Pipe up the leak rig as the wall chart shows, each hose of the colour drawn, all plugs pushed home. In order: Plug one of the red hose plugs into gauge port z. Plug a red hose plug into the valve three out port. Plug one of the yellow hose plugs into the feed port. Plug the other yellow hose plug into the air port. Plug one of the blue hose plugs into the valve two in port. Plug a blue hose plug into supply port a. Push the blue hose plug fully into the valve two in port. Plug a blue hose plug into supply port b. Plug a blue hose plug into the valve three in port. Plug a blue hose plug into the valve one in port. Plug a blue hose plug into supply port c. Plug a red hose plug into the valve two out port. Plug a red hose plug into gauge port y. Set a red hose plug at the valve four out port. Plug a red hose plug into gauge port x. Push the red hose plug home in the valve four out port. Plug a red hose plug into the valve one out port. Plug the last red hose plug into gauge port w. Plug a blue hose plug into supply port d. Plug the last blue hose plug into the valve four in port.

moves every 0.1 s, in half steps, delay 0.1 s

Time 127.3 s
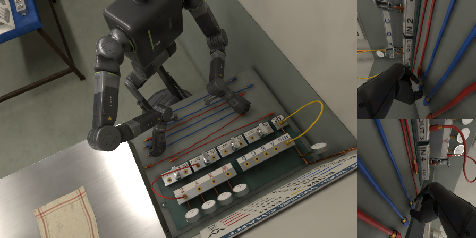C568 R451762307435569468544501410010t515529624i515565626m506543575r490540566l479539560e421683303 L572762367565570531457500590010t515471625i515435626m506456574r490460566l479461560e539731452

R501506502
hold
hold
hold
Rt500503500i500497500 Lt501495500i500503500
Rt500505500i500495500 Lt501493500i501505500
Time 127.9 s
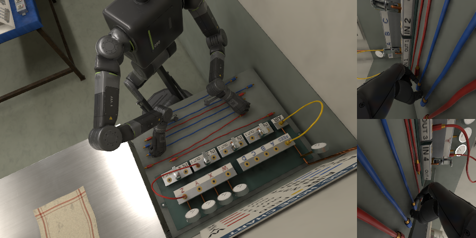C568 R451764307436570468544500410010t515529624i515564625m506543575r490540566l479539560e422684303 L572764367565569531457500590010t514471625i515436625m506456574r490460566l479461560e538731452

hold
Rt500504500i501494500 Lt501493500i501506500
R500498503t500504500i501493500 Lt500494500i500507500
Rt500502500i501494500 Lt501494498i501507498l500500499
Rt501509497i502489496m500500499r500500499l500500499 Lt502485494i503516494m500500497r500500498l500500498
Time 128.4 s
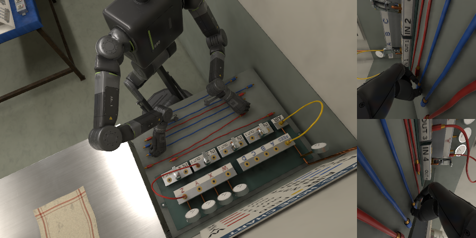C568 R451764307436570468545500410003t515534625i515560627m506543575r490540566l479539560e422684303 L572763367565569531457500590002t515464626i515439627m506456574r490460566l479461560e538731452

Rt502518493i504481491m501500497r500500497l500500497 Lt503476489i505524489r500500497l501500497
Rt503526489i505475487l501500497 Lt503474488i505526488m500500497r500500497
Rt503522491i504478490m500500497r500500497 Lt503474489i505527488m500500497r500500497l501499497
Rt503523490i504475488m500500497r500500497l501501497 Lm500500497r500500497
Rt502516494i503482493m500500497r500500497 Lm500500497l500500498
